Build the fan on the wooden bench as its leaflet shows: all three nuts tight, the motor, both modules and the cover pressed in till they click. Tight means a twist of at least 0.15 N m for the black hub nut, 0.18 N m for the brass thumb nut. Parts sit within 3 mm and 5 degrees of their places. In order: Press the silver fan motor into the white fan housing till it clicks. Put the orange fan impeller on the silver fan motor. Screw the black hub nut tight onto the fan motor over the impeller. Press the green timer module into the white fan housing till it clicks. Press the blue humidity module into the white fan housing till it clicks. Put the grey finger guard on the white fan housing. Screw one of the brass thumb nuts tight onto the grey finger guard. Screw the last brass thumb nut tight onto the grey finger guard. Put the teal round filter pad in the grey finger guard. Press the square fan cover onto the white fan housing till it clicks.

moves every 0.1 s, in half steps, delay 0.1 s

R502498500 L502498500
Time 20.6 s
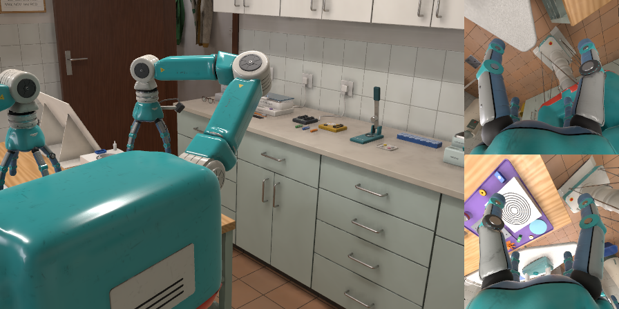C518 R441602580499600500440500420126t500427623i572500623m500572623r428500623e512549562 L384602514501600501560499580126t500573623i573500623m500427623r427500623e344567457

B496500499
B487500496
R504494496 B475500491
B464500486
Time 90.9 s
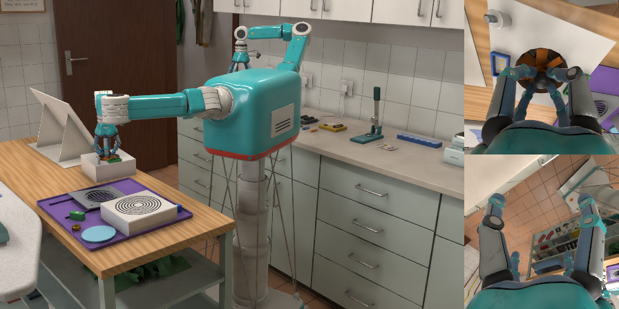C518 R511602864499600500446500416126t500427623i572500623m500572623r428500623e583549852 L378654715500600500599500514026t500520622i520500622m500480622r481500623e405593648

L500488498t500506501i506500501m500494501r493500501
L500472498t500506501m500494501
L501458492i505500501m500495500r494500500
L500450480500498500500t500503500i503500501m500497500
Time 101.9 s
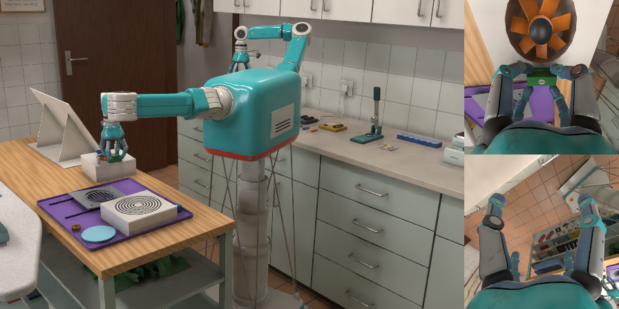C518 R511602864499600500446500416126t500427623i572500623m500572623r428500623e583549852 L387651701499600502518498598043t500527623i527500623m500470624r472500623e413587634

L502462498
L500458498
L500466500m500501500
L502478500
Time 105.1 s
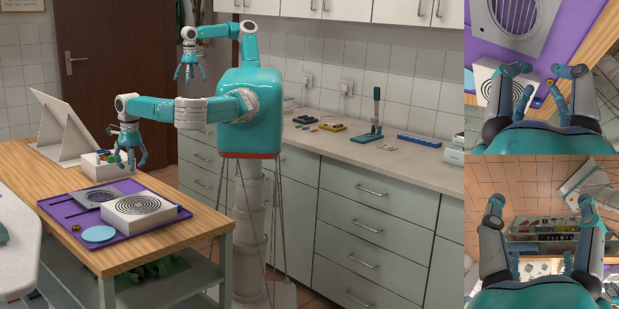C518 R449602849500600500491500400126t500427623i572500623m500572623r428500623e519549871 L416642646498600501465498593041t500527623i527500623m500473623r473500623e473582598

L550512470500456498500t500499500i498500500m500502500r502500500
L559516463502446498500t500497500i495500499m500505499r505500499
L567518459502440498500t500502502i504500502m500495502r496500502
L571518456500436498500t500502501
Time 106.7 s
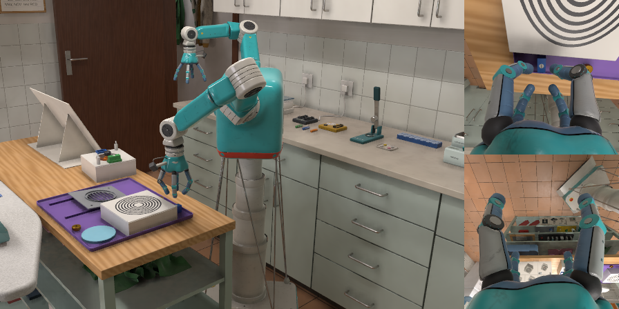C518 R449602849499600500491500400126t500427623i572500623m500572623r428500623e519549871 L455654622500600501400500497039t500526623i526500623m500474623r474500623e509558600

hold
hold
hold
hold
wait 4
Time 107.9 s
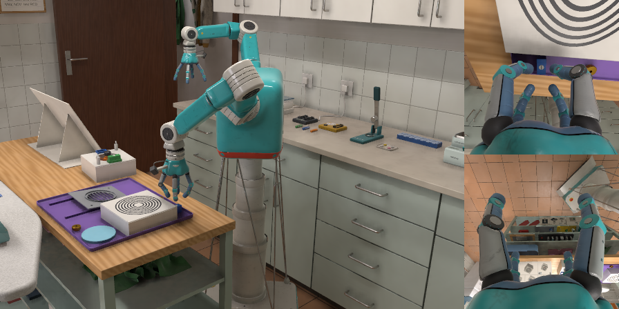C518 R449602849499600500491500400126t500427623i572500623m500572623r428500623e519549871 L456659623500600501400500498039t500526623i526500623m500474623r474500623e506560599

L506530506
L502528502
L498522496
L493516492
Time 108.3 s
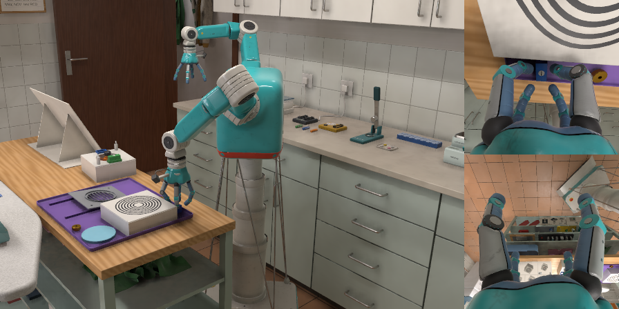C518 R449602849499600500491500400126t500427623i572500623m500572623r428500623e519549871 L456666623500600501400500498039t500526623i526500623m500474623r474500623e503564597

L493506492
L493500492
hold
hold
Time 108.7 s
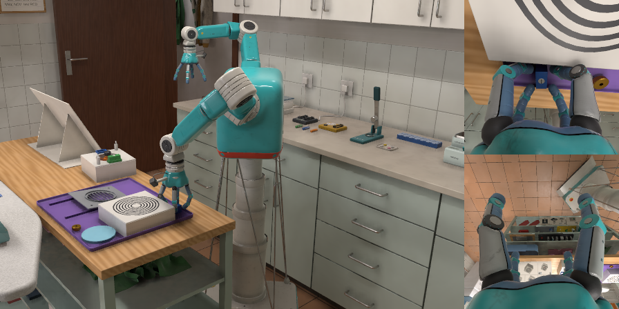C518 R449602849499600500491500400126t500427623i572500623m500572623r428500623e519549871 L455667622500600501400500498039t500526623i526500623m500474623r474500623e502565597

Lt500496500i495500500m500504500r504500500
Lt500495500m500505500r505500500
Lt500495500i495500500m500505500r505500500
Lt500495500i494500500m500505500r505500500
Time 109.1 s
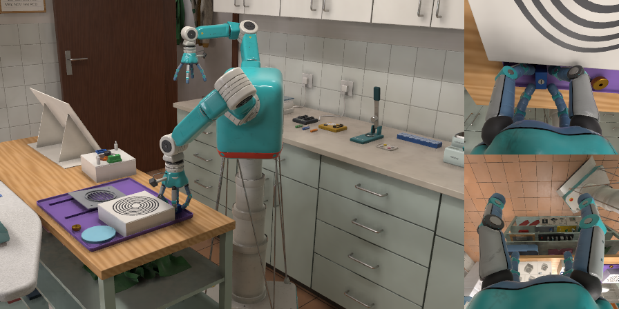C518 R449602849499600500491500400126t500427623i572500623m500572623r428500623e519549871 L455667622500600501400500498030t500521623i522500623m500478623r478500623e502565597

Lt500495500i494500500m500505500r505500500
Lt500501500i499500500m500503500r505500500
Lt500496498i493500497m500507497r506500497
Lt500491496i487500493m500513494r512500494
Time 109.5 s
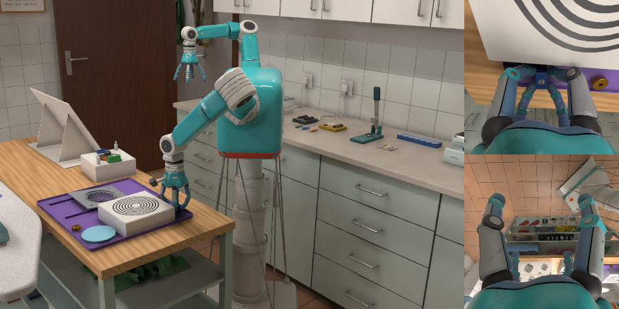C518 R449602849499600500491500400126t500427623i572500623m500572623r428500623e519549871 L455667622500600501400500498027t500520623i520500624m500480624r480500624e502565597

Lt500487494i482500491m500517491r516500491
hold
Lt500489495
hold
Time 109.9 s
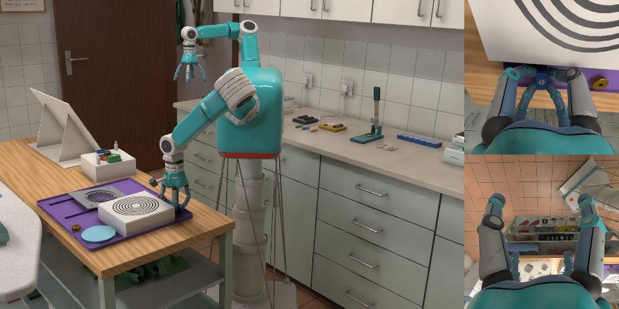C518 R449602849499600500491500400126t500427623i572500623m500572623r428500623e519549871 L455667622500600501400500498024t500518623i519500623m500481623r482500622e502565597

Lm500515493
hold
L502486500
L502474500
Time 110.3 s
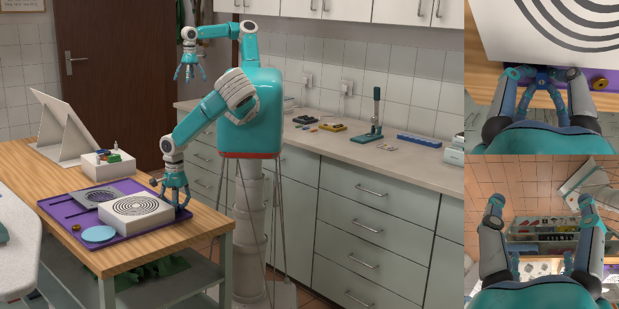C518 R449602849499600500491500400126t500427623i572500623m500572623r428500623e519549871 L455666622500600501400500498024t500518623i519500623m500481623r482500622e502564597

L500464500
L498458502
L491452511
L480450524
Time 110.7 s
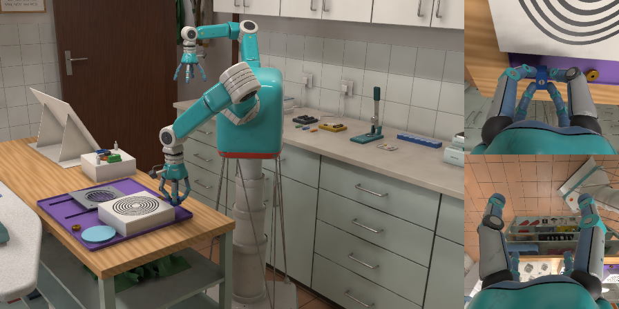C518 R449602849499600500491500400126t500427623i572500623m500572623r428500623e519549871 L454658623500600501400500498024t500518623i519500623m500481623r482500622e506560599

L461460547500502500500
L445474568
L434482579500504500500
L430484582500504500500
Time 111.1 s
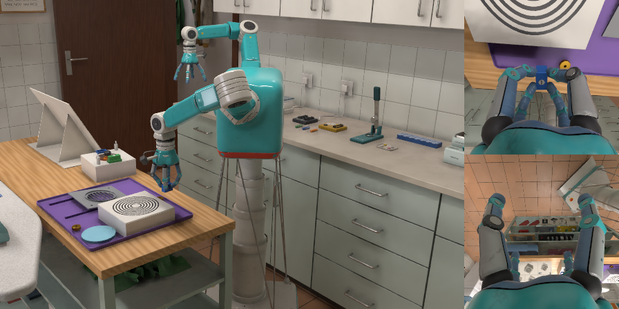C518 R449602849499600500491500400126t500427623i572500623m500572623r428500623e519549871 L443652636500600500400500500024t500518623i519500623m500481623r482500622e495570595

L432484583500504500500
L434482583500504500500
L434482583500504500500e392560530
L432484583500504500500e395548542
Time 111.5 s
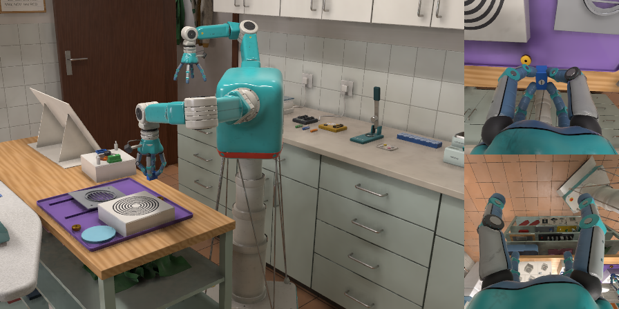C518 R449602849499600500491500400126t500427623i572500623m500572623r428500623e519549871 L430649652500600501400500503024t500518623i519500623m500481623r482500622e477582596

L432484583500504502500
L434484583500504502500
L436482583500504500500
L436482583500506500500
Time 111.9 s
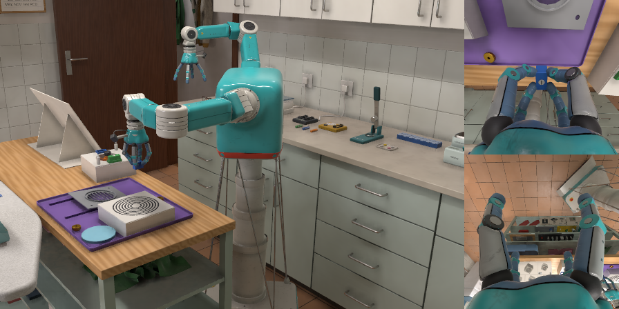C518 R449602849499600500491500400126t500427623i572500623m500572623r428500623e519549871 L414646671500600501400500506024t500518623i519500623m500481623r482500622e455592608

L434484581m501515493r514501494
L434484581500504502500
L436484581500506502500
L436486583
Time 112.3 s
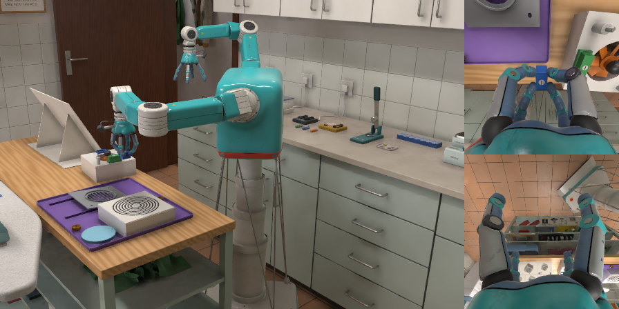C518 R449602849499600500491500400126t500427623i572500623m500572623r428500623e519549871 L397643691500600501401500510024t500518623i519500623m500481623r481500623e435596630

L434490583500504500500i484501493m501515493r515501493
L434492583500504500500
L434494581500504502500
L436496581500504502500
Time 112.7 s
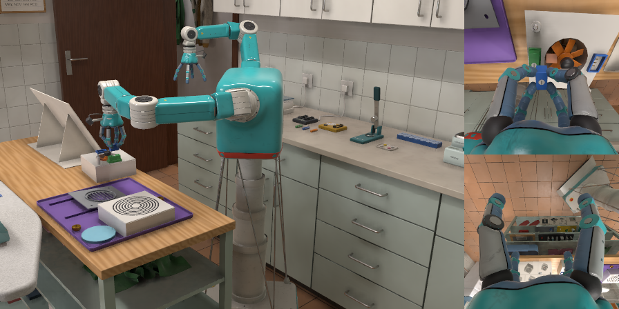C518 R449603849499600500491500400126t500427623i572500623m500572623r428500623e519549871 L382642710501600500401501513024t500518623i519500623m500481623r481500623e426595654

L440496577500504502500i484501492m501515493r515501493
L443498571500504502500
R502496500 L454498556
L469498536500502502500i484501492m501515493r515501493
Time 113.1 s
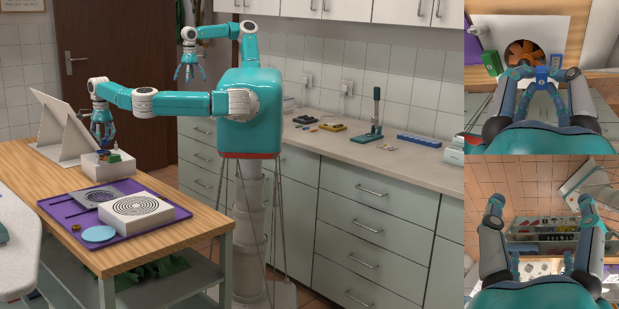C518 R449603849499600500491500400126t500427623i572500623m500572623r428500623e519549871 L370642725501600500401501516024t500518623i518500623m500481623r481500623e425593679

L483502519i484501492m501515493r515501493
L494504506i484501492m501515493r515501493
Li484501492m501515493r515501493
Li484501492m501515493r515501493
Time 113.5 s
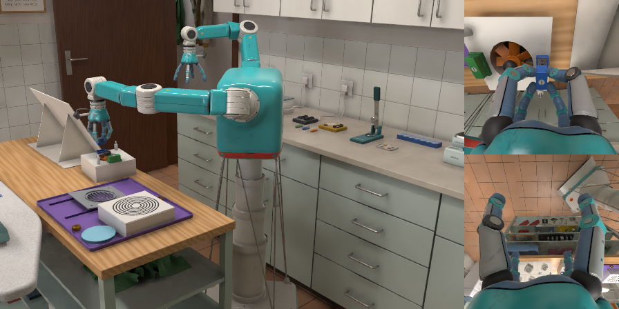C518 R449602849499600500491500400126t500427623i572500623m500572623r428500623e519549871 L368643728500600500401500516024t500518623i518500623m500481623r481500623e426593686

Li484501492m501515493r515501493
Li484501492m501515493r515501493
Li484501492m501515493r515501493
Li484502492m501515493r515502493
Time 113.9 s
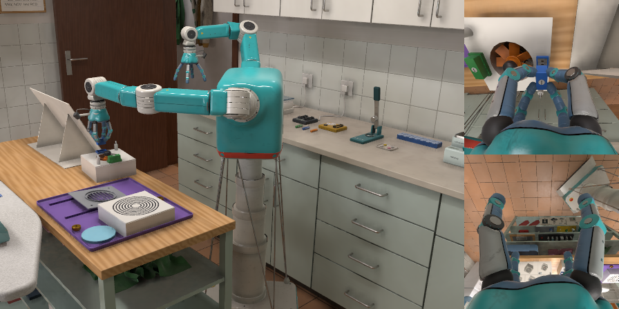C518 R449602849499600500491500400126t500427623i572500623m500572623r428500623e519549871 L367643728500600500401500516024t500518623i518500623m500481623r481500623e426593686

Li484502492m501515493r515502493
Li484502492m501515493r515502493
Lt500489494i484502492m501515493r515502493
Li484502492m501515493r515502493
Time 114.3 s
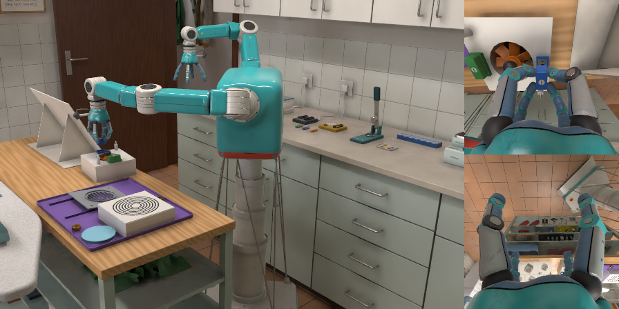C518 R449602849499600500491500400126t500427623i572500623m500572623r428500623e519549871 L368643728500600500401500516024t500518623i518500623m500481623r481500623e426593686

L500508500502500502500t500485492i479502488m501520489r520502489
L500526500502500504500t500484492i477502487m501522488r522502488
L500530500i477502487m501522488r522502488
L500520500500500502500i477502487m501522488r522502488
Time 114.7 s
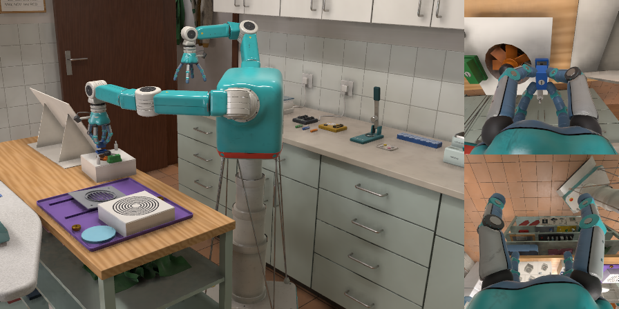C518 R449602849499600500491500400126t500427623i572500623m500572623r428500623e519549871 L367648728499600501401499516023t500518622i518500623m500482622r482500622e426595684

L502514502t500484491i477502487m501522488r522502488
L502514500i477502487m501522488r522502488
L502514500i477502487m501522488r521502488
L502518500i477502487m501522488r521502488
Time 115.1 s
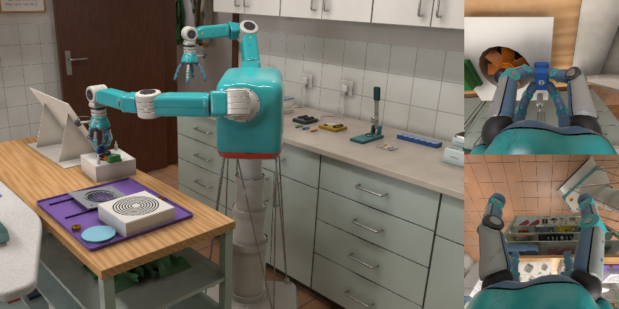C518 R449602849499600500491500400126t500427623i572500623m500572623r428500623e519549871 L367651728498600501401498516023t500518622i518500623m500482622r482500622e426597684

L502518500i477502487m501522488r521502488
L502516500t500485492i477502487m501522488r521502488
L502514500i477502487m501522488r521502488
Li477502487m501522488r521502488
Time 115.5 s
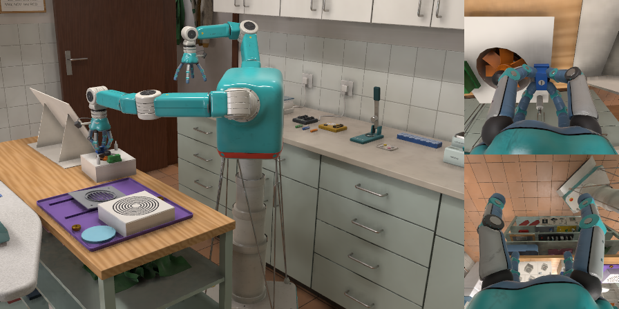C518 R449602849499600500491500400126t500427623i572500623m500572623r428500623e519549871 L367652728498600502401497516023t500518622i518500623m500482622r482500622e426598684

Li477502487m501522488r521502488
Li477502487m501522488r521502489
Li478502488m501521489r520502489
L502510500t500493497i489501495m500511496r510501496
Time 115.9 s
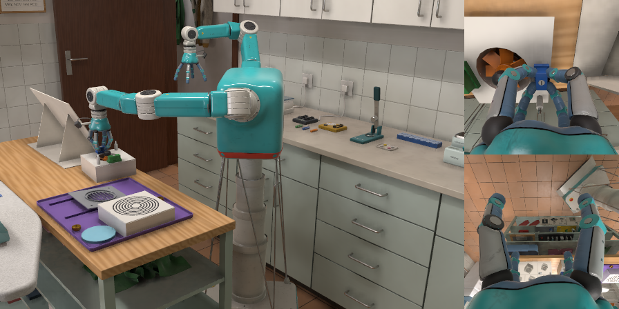C518 R449602849499600500491500400126t500427623i572500623m500572623r428500623e519549871 L367652728498600502401498516023t500518622i518500623m500482622r482500622e426598684

L502502500t500501500i500500501m500500501r500500501
L502500500t500502500i502500500m500498500r498500500
Lt500502500i502500500m500497500r498500500
Lt500503499i503500499m500497499r497500499
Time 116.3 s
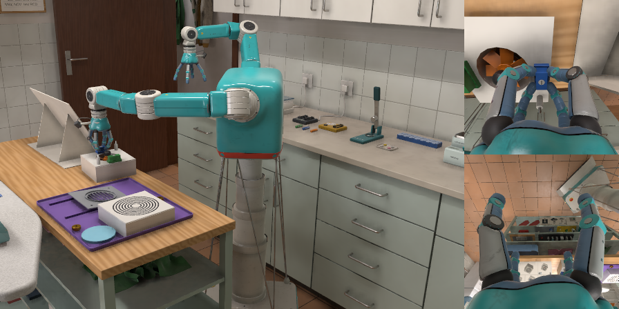C518 R449602849499600500491500400126t500427623i572500623m500572623r428500623e519549871 L367652728498600501401498516028t500520622i520500623m500479623r480500623e426598684

Lt500506500i507500500m500493500r493500500
Lt500507500i508500500m500493500r492500500
Lt500505501i505500501m500495501r494500501
L502490500t500502501r498500501
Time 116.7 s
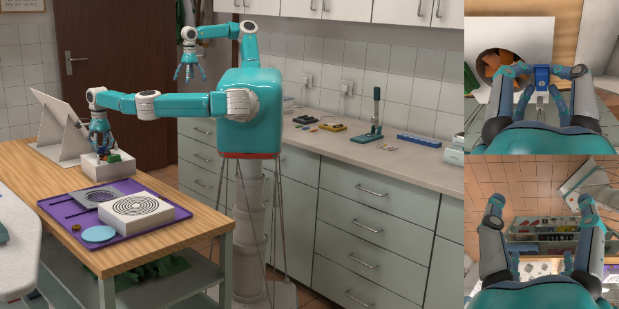C518 R449602849499600500491500400126t500427623i572500623m500572623r428500623e519549871 L367653728498600501401498516041t500527622i527500623m500473623r473500623e426598684

L502474500
L500456500
L502442496
L505440484
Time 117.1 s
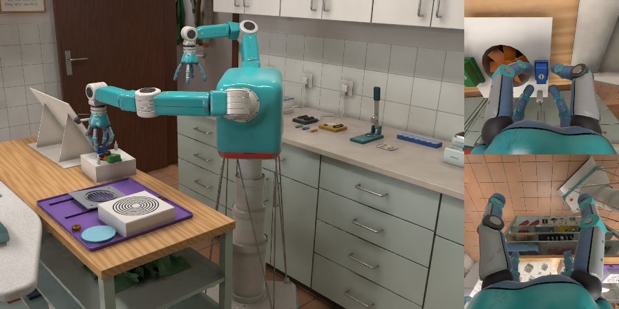C518 R449602849499600500491500400126t500427623i572500623m500572623r428500623e519549871 L367645728498600501401498516042t500528623i528500624m500472623r472500623e426594683

L511458455
L515480435
L514494441
L509498463
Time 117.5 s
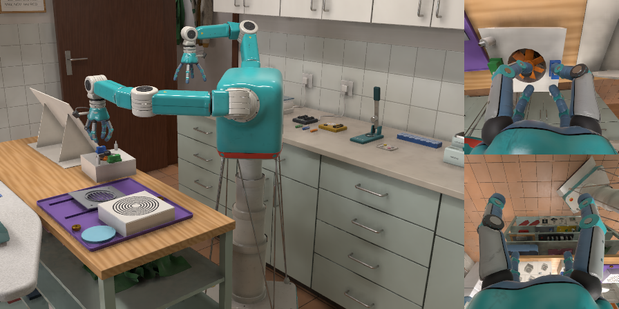C518 R449602848499600500491500400126t500427623i572500623m500572623r428500623e519549871 L370640716498600501401498516042t500528623i528500624m500472623r472500623e425592668

L505496486
hold
hold
Li501500500r499500500
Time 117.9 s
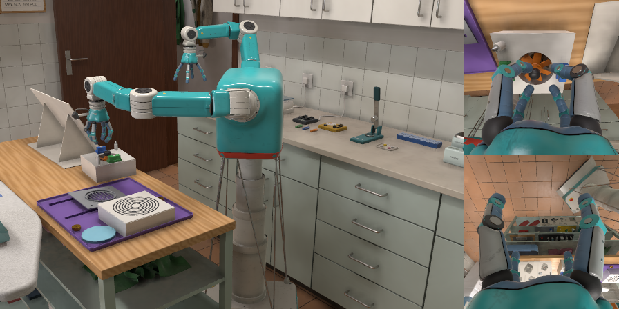C518 R449602849499600500491500400126t500427623i572500623m500572623r428500623e519549871 L370640714498600501401498516042t500528623i528500624m500472623r472500623e425592666

Lt500508502i511500502m500493502r488500503
Lt500520504i534500502m500478504r468500503
Lt500533502i555500492m500464501r447500494
Lt500536498i551500487m500463498r446500484
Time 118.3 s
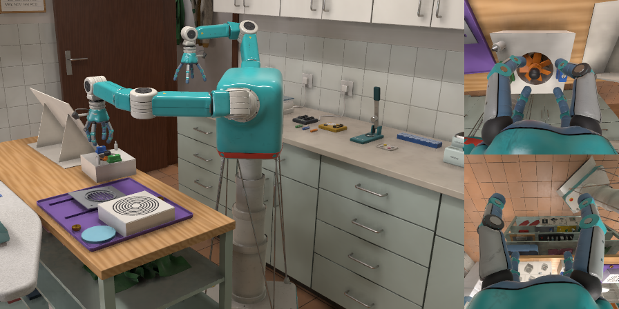C518 R449602849499600500491500400126t500427623i572500623m500572623r428500623e519549871 L370640715498600501401498516082t500548627i559500626m500452627r442500627e425592666

Lt500523497m500475496r463500483
Lt500513496r482500488
Li507500494r493500494
Lt500502499r496500496
